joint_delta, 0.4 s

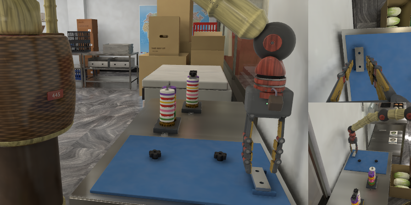R joints -5 75 16 35 0 54 -107, 833 69 63, -1 0 -100, -93 -37 0, 45. Torso joints 490. Base. Camera 935 -570 361, -51 82 -25, 85 53 0

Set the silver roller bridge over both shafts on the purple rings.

R500504500498499495501500 B500500500
